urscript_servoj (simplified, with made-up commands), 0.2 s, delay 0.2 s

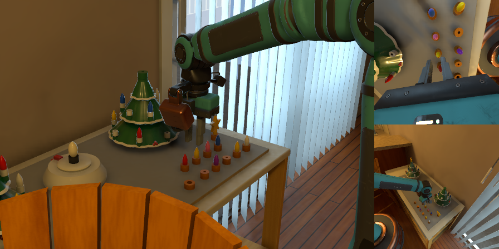R joints 4 1 112 0 66 -114, 641 -44 78, 0 0 -100, -94 -34 0, 22. Camera -260 656 613, 73 -55 -40, -59 -80 2
servoj([0.0752, 0.0223, 1.9629, -0.0004, 1.1519, -1.9978])
rq_move(205)

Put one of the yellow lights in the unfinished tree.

servoj([0.0800, 0.0217, 1.9864, -0.0015, 1.1300, -1.9812])
